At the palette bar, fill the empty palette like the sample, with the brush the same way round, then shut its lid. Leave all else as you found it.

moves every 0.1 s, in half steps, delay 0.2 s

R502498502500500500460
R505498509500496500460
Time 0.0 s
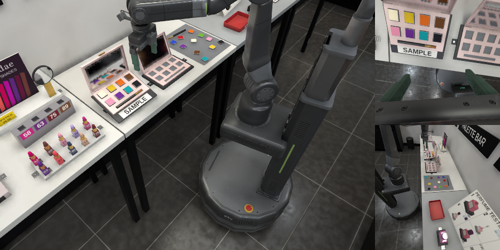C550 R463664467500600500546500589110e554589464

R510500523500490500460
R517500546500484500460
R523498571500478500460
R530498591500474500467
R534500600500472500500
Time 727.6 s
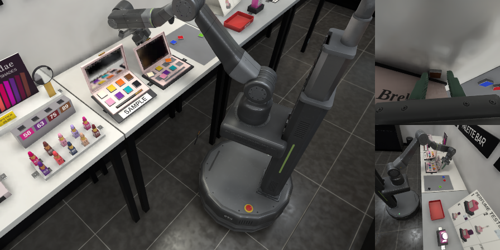C550 R463706539555582485518506598037e503624500

R508502497503508491500
hold
hold
hold
hold
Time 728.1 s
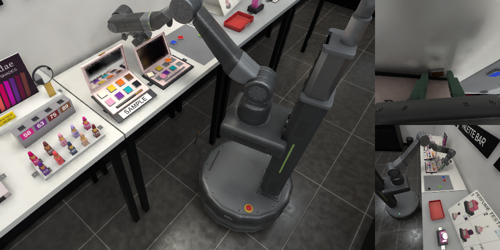C550 R465707538561578483528500596037e501626501

R506502497
R510504497
R514508496
R516510496
R514508496
R508504497
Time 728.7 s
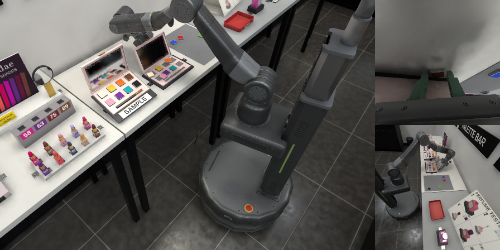C550 R468709537560578483528500596037e502625500

hold
hold
R502498500500502500489
hold
hold
hold
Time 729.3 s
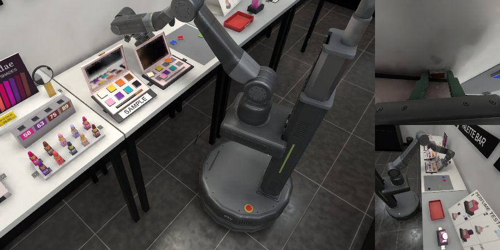C550 R469710537560578482529500596033e503625500

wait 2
R494488503
R493478509
R513478532
R541484554
R562488572
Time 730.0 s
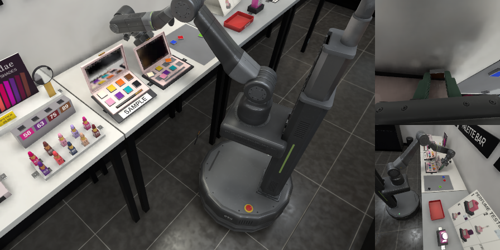C550 R468707538560578482529500596028e503625502

R570492574
R571496570
R570498560
R568500534
R562502509
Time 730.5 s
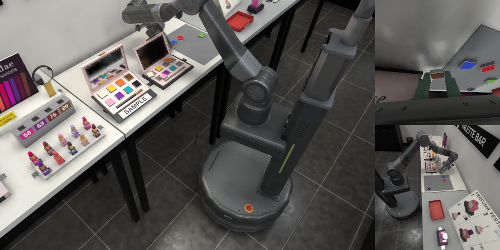C550 R484705557560578482529500596028e511621511

R549508492
R535516491
R517518493
R506514497500500500510
hold
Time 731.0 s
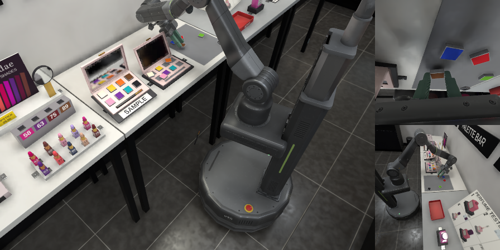C550 R497708559560578482529500596028e517617511

hold
R502500498
hold
hold
hold
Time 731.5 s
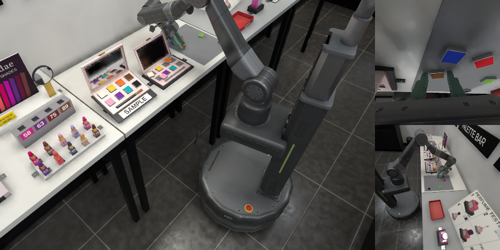C550 R497710559560578482529500596038e517617512

hold
R502492498
R502486498
R502472498505504503500
R503460495507512507496
R515458479510520511500
R524466460514526514500
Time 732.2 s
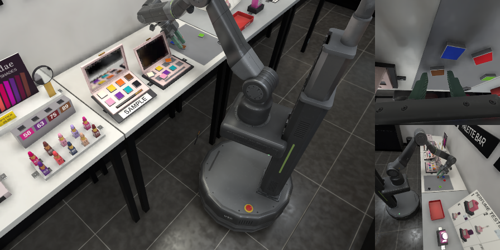C550 R497705558559579482531499595038e520614510

R534478444516530514500
R535488436514530514500
R526496431514530514500
R513498429517530516500
R493500430517530516500
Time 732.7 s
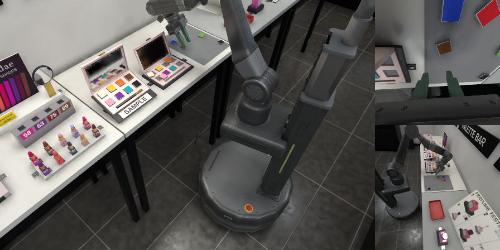C550 R504699546544588480554493584034e535600498

R474502433514530514500
R456504440514530514500
R448504449515530516500
R443504460515530516500
R443506472515530516500
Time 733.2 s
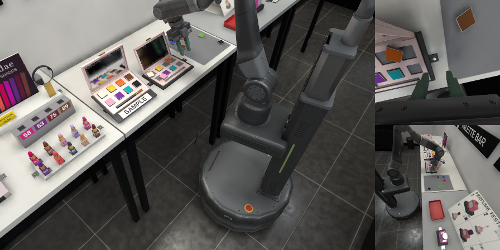C550 R498700529526595484576490564034e543594487

R447506486515530516500
R455504495515530516500
R462504502514530514500
R471502507514528514500
R481502507514522512500
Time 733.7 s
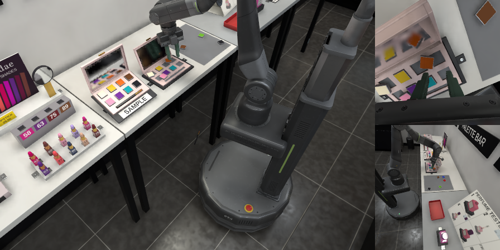C550 R484702524509599492592495539034e543593483

R488500504510516511500
R494500501505510505500
R500498500
hold
hold
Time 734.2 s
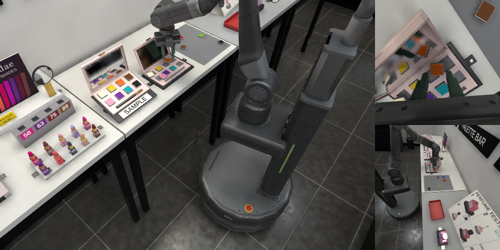C550 R480702525500600500597500524034e544593482

hold
R500508500
R500516500
R502520500
R504518499
R502514500
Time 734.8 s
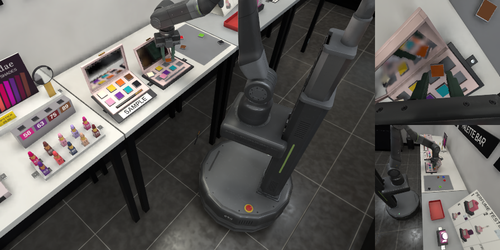C550 R480705525500600500597500524034e543593483

R502508500
R502504498
hold
hold
R502498500500500502492
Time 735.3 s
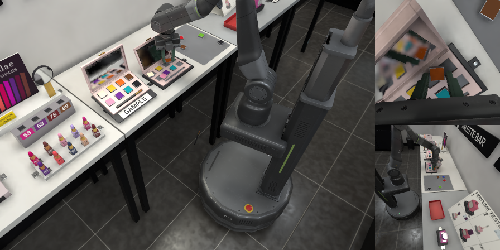C550 R480708525500600500597500524034e541594483

hold
hold
R500498500
hold
hold
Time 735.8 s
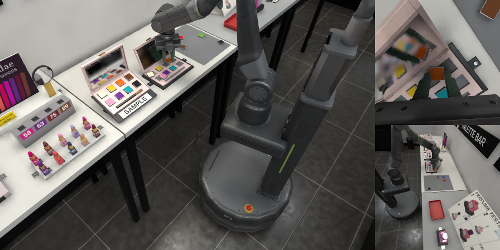C550 R480707525500600500597500524028e542594483

hold
R502494500
R502488500
R502488498500494498500
R502492498500486498500
R499490496500476500500
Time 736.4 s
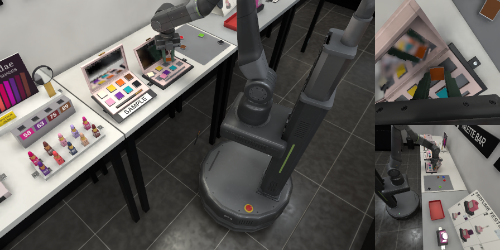C550 R480706525500600500597500524028e542593483

R499484494500470500500
R498488488500468500500
R496494484500466500500
R496498484500466500500
R496500486500468500500
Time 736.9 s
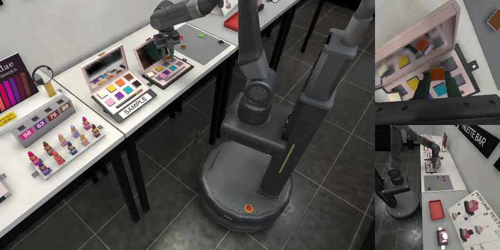C550 R480704524500600500590500544028e543593482

R496502488500468500500
R497502492500468500500
R499500494498474500500
R501500496498482500500
R502498498500490500500
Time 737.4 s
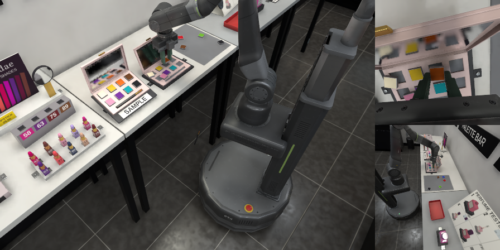C550 R478704520500600500570499571028e543593481

hold
hold
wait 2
R502508500500498502500
R502514500
R502514500
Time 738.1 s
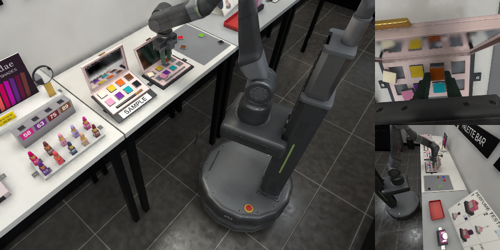C550 R478704520500600500565500576028e543593481

R500510500500500502500
hold
hold
hold
R502498500
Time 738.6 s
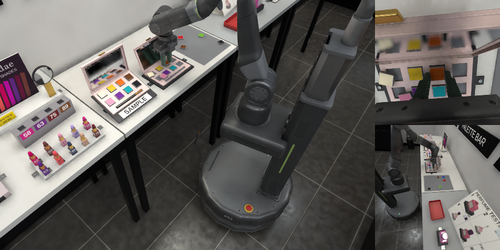C550 R478707520499600500565501576028e542593481

hold
R502498500
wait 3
R500500502
R500500500
hold
R502498498
hold
hold
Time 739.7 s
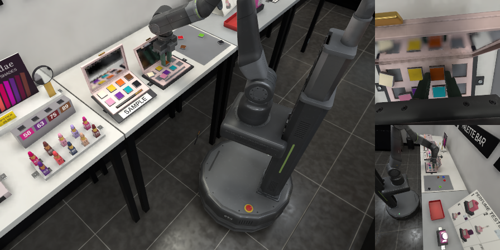C550 R478707520499600500565501576028e542593481

R502498500
hold
hold
R502498500
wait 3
R502506500
R502510500500500500507
R502508500
hold
hold
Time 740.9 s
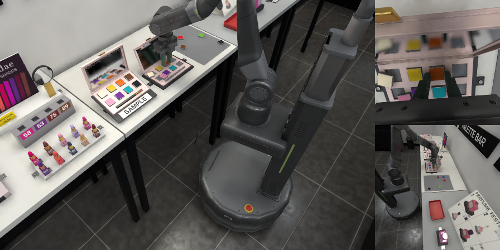C550 R478708520499600500565500576028e541594481

hold
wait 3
R502486500
R499472494
R482466474500506500500
R462470453500514500503
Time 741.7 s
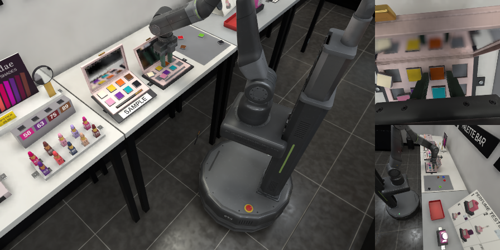C550 R478707520499600500565501576035e542593481

R448482437500522500500
R443494430500530500500
R448502437500532498500
R460502449500532500500
R473500468498526500500
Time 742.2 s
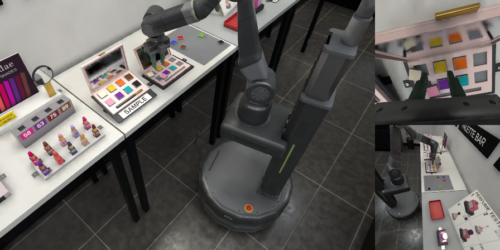C550 R466702506500600500578500563038e538594475

R485500480498518500500
R495500491500510500500
R501498496
hold
R502498500
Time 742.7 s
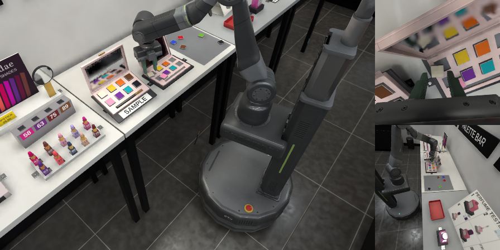C550 R461702499501600500588499548038e535595474

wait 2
R502508500
R502516500
R502520500
R502518500
R502514502
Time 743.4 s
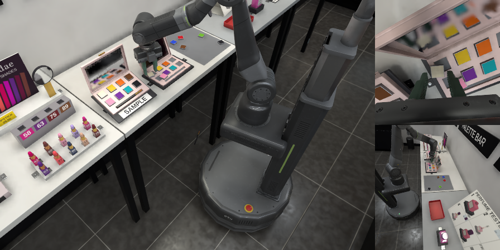C550 R461704499500600500588500548038e534596474

R502508502
R502504500
hold
hold
R502498500500500502488
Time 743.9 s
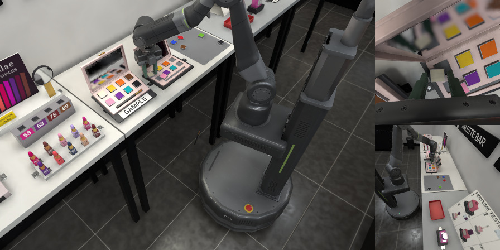C550 R461708499500600500588500548038e532596474

hold
hold
hold
hold
hold
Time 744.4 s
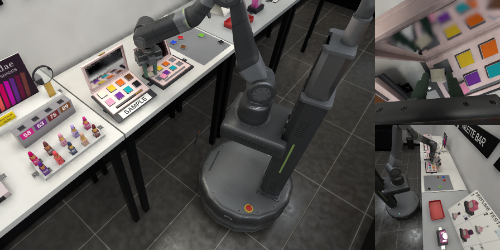C550 R461708499500600500588500548028e533596474

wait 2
R502492500
R502486502500498500500
R502482502500492500500
R504484501498486500500
R505488507498478500500
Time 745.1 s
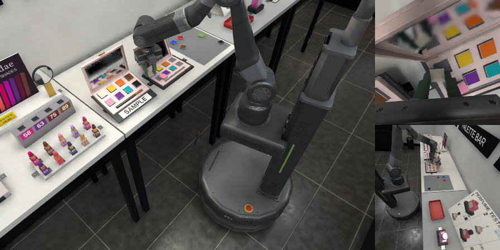C550 R461706499500600500587500549028e534596474

R508492513500472500500
R508496515500470500500
R508498513500470500500
R505500509500474500500
R505500505502482500500
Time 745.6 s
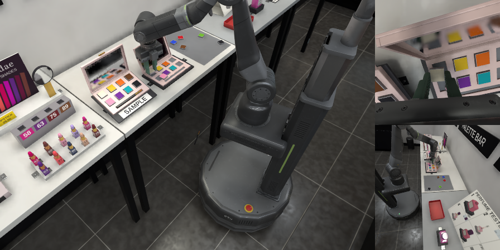C550 R462704502500600499574501568028e535595475

R505500503502490500500
R502500502500496500500
hold
hold
R502498498
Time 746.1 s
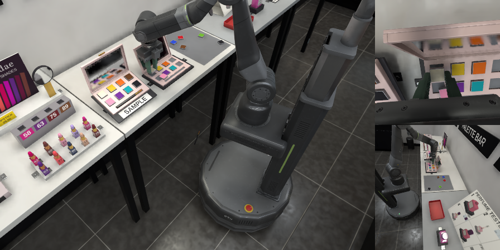C550 R462704503500600500565500576028e535595475

hold
hold
hold
R502506500
R502514500500502502500
R502514500
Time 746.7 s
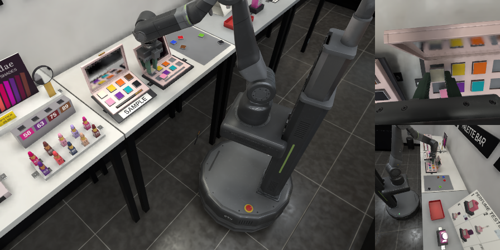C550 R462705503500600500565500576028e535595475

R502510500
hold
hold
hold
R502498502
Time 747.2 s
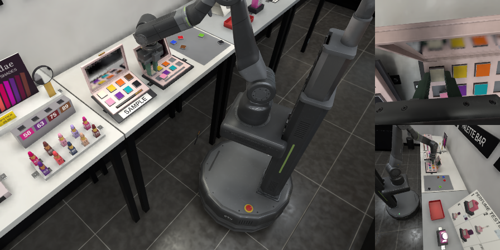C550 R462707503499600500566500575028e534596475

hold
R502496502
R500496500
hold
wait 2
R504500499
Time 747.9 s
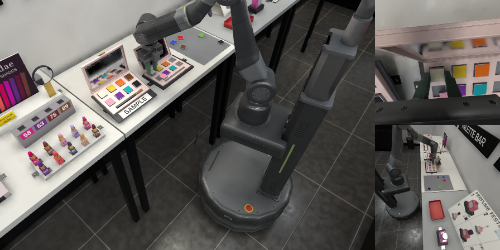C550 R462707503499600500566500575028e534596475

hold
R502500500
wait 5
R504496501
R502496500
hold
R500500498
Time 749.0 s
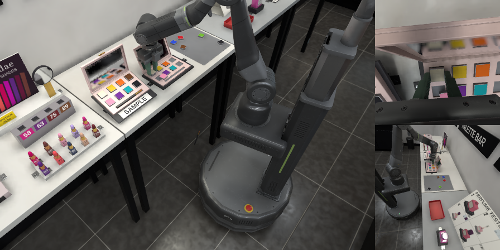C550 R462707503499600500566500575028e534596475

R502500500
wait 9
R502500502
R502500500
hold
R502498498
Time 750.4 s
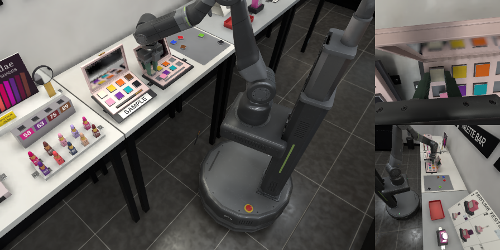C550 R462707503499600500566500575028e534596475

hold
hold
R502504500
R502510500500500500507
hold
hold
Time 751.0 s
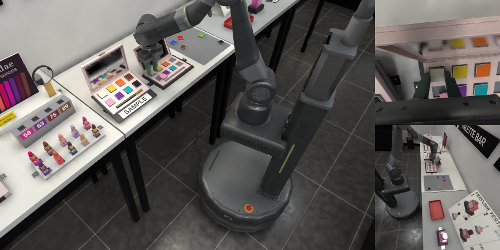C550 R462708503500600500566500575028e533596475

hold
hold
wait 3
R502486500
R505470503
R519456519500496500500
